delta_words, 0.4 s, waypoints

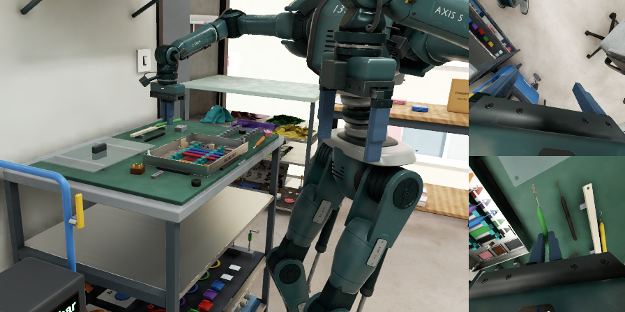R -202 327 1393, 1 100 0, -83 0 56, 9. L 169 162 609, 0 100 0, 34 0 -94, 110. Base. Camera 1251, 1 30 95, 100 -4 0

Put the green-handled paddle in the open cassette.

R right 71 up 1 near 63 cw 41 close 9 L right 0 B500500500
